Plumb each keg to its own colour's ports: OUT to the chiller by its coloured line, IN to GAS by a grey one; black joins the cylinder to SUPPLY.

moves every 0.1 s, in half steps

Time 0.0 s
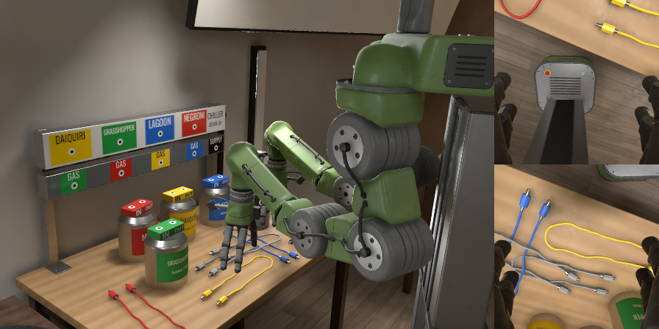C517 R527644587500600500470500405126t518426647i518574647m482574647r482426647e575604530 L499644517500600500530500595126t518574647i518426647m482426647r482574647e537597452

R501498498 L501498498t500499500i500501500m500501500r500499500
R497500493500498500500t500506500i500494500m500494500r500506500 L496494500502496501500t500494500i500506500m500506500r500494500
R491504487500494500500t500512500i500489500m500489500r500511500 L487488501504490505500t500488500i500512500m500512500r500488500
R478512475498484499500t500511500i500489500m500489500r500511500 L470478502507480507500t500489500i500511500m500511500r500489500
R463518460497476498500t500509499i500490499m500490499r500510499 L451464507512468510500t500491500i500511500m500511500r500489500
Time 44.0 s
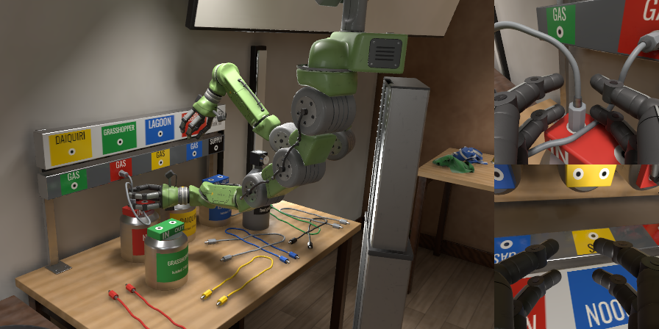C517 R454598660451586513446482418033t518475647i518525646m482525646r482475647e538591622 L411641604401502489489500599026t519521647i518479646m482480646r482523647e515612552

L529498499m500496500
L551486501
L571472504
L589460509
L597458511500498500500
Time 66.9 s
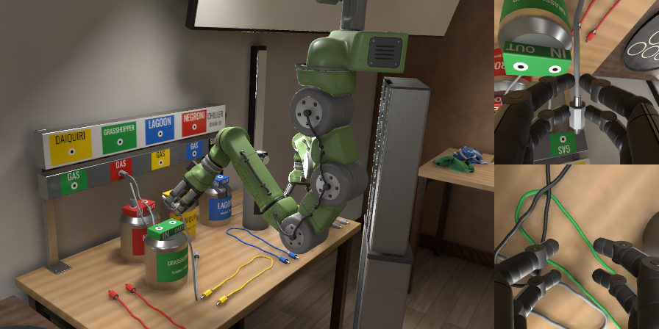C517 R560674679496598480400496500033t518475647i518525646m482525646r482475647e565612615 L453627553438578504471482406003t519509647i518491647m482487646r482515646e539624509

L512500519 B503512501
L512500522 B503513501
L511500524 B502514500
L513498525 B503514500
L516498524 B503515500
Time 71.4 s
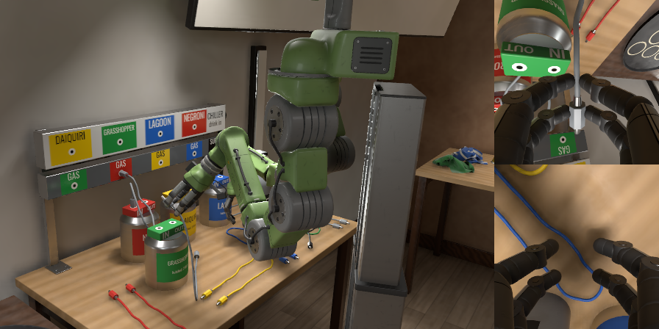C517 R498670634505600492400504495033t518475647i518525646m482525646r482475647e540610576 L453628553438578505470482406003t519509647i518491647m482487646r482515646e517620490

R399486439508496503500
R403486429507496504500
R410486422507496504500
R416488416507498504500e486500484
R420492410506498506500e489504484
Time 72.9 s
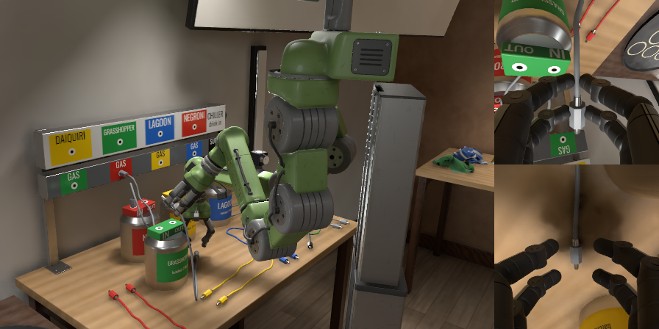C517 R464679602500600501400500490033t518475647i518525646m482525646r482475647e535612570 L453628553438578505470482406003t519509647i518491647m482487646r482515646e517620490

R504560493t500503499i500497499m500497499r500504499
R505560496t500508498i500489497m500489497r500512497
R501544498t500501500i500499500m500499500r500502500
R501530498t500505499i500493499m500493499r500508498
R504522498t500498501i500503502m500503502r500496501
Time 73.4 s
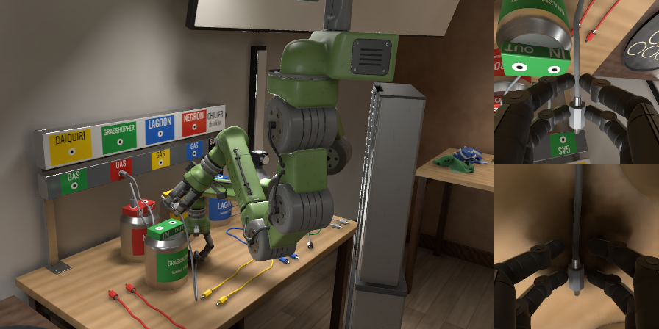C517 R464692602500600501400500490020t518482645i518518645m482517645r482484645e534616570 L453628553438578505470482406003t519509647i518491647m482487646r482515646e517620490

Rt500498501r500496501
R501502498
Rt500503501i500497501m500496501r500503501
hold
Rt500504500i500496500m500495500r500505500
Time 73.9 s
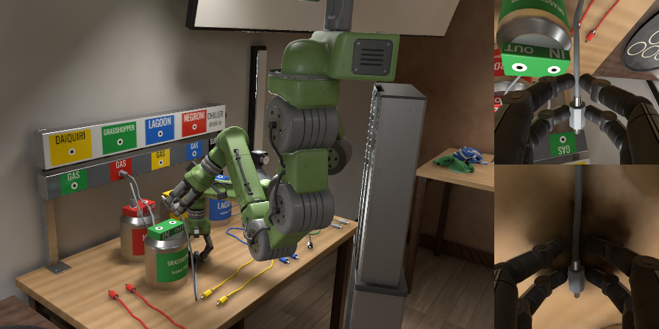C517 R464692602500600501400500490019t519482647i518517647m482517647r482482647e534616571 L453627553438578505470482406003t519509647i518491647m482487646r482515646e517620490

Rt500505500i500495500m500494500r500506500
Rt500505500i500495500m500494500r500505500
Rt500505500i500495500m500499500r500500499
Rt500505500i500495500r500500499
Rt500505500i500495500m500500499
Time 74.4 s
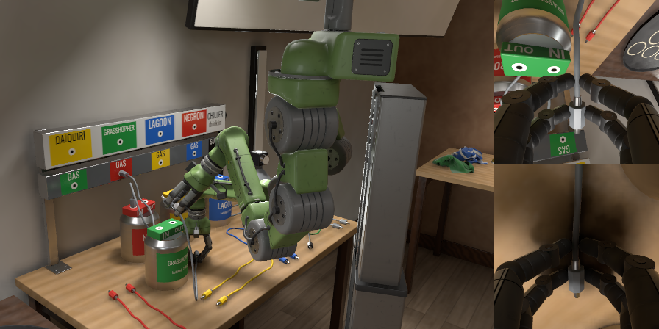C517 R464692602500600501400500490005t519489647i518510647m482515647r482483647e534616571 L453628553438578505470482406003t519509647i518491647m482487646r482515646e517620490

Rt500505500i500495500
Rt500506500i500494500
Rt500507499i500493499
Rt500508499i500492499
Rt500508497i500491496m500493498r500506498
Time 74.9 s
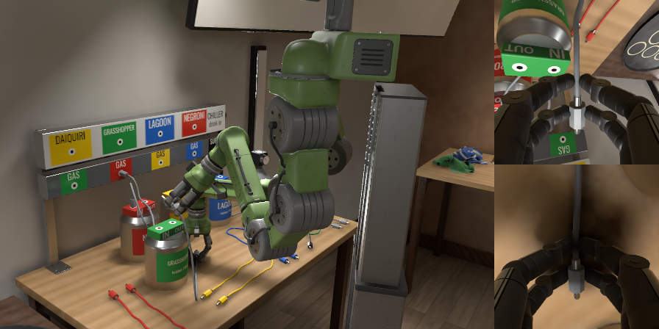C517 R464692602500600501400500490003t519490649i518509649m482515647r482483647e534616571 L453627553438578505470482406003t519509647i518491647m482487646r482515646e517620490

Rt500514493i500482491m500484494r500516494
Rt500520489i500473485m500476489r500524490
Rt500521490i500472485m500476489r500524490
Rt500521490
hold
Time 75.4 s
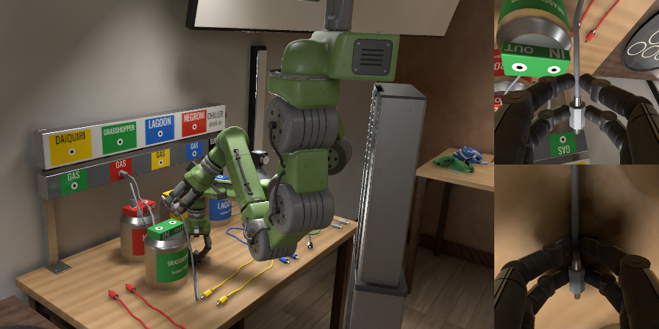C517 R464692602500600501400500490002t518490648i518509648m482514646r482486646e534616571 L453627553438578505470482406003t519509647i518491647m482487646r482515646e517620490

hold
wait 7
R502494497 L497496493
R502478497 L493492484503500499500
R499446497 L489486469505500496500
R501420498 L485480455508500495500
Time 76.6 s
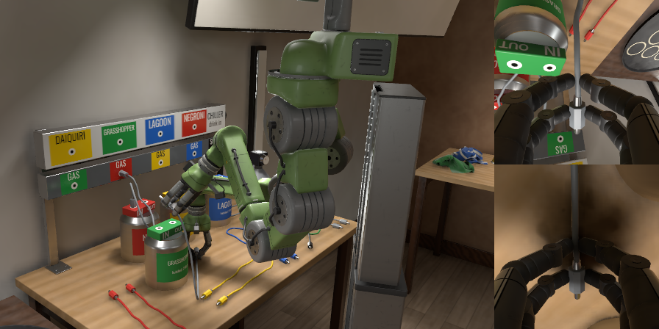C517 R464687602500600501400500490002t518490648i518509648m482514646r482486646e535615570 L451626550439579506470484406003t519509647i518491647m482487646r482515646e517620488

R499398494495502504500 L480474445509498496500
R491388492490504508500 L478470441509498496500
R478386493486508515500 L476466440509500496500
R468390491479510522500 L475464442509500496500
R464390489472510530500 L474462444508500498500
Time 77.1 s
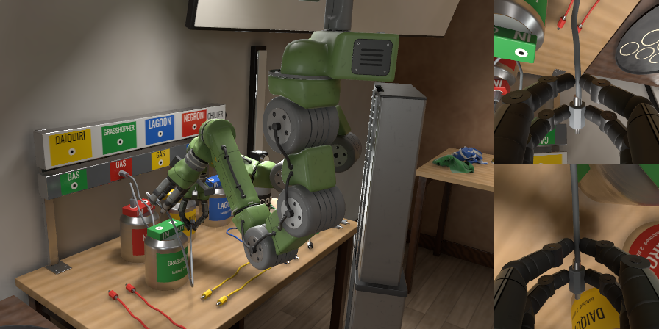C517 R459659600488599491401487496002t518491648i518509648m482514646r482486646e535606571 L445618535442580513470494405003t519509647i518491647m482487646r482515646e516620482

R465392488468510532500 L472462447507500500500
R472402480459510531500e500476512 L468460449508500503500
R481416469450510530500r500522489e500490514 L464462452505500503500
R490444463445508524500e504500512 L457466456503500502500
R495468459442506518500 L449470461503500502500
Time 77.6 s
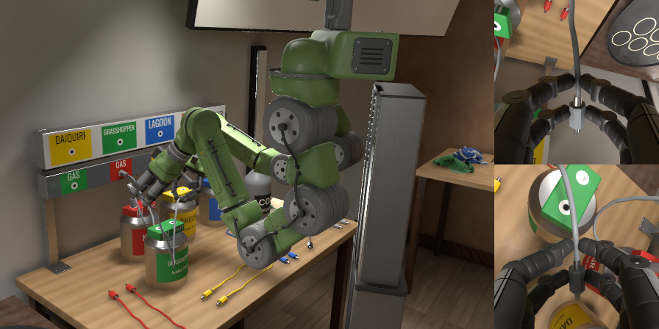C517 R452635593461582458408464515002t518491648i518509648m482514647r482486646e536601574 L436608522441579519469500405003t519509647i518491647m482487646r482515646e511617480

R496484457439506511500 L443474467502502504500
R495492459437504506500 L441478470501504503500
R495494464437500503500 L438484471497506501500
R492496467438498501500 L437486472497508501500
R488498471437498498500 L437490472497508501500
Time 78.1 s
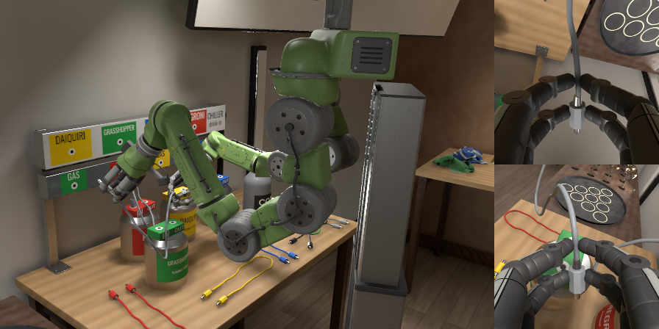C517 R450631582456545422410474536002t518491648i518509648m482514647r482486646e534601578 L419603515442578522465499406003t519509647i518491647m482487646r482515646e500614480

R483498475438496494500 L437492472496510500500
R480494476438494494500 L437494472497512498500
R476494471442496494500 L438494471498512499500
R471502451463498495500 L445494470498512499500
R470510434484500499500 L455494474499512497500
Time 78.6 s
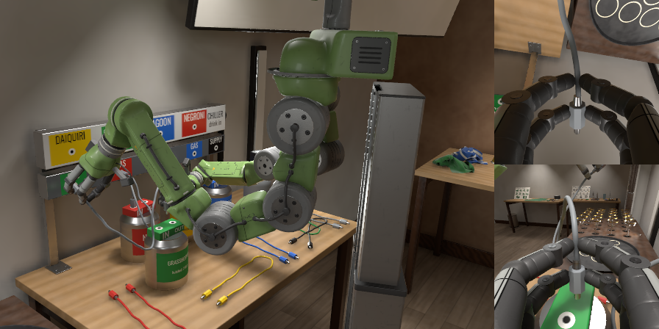C517 R444630575460505408408499540002t518491648i518509648m482514647r482486646e524602584 L403602508445580525456498410003t519509647i518491647m482487646r482515646e486608478

R479510440 L471494479
R489506460 L483496485500504500500
R497502482 L494496494
L500498500
hold
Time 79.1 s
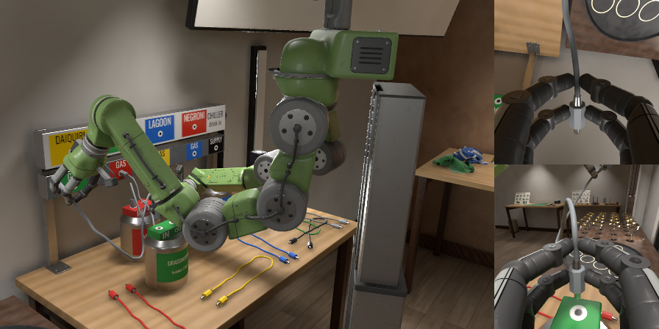C517 R440632564460501408408500540002t518491648i518509648m482514647r482486646e525604580 L397601505448581527451498413003t519509647i518491647m482487646r482515646e482606477

hold
hold
hold
R505504503496500502500
R506510506492500505500t500529482i500460473m500463478r500535479
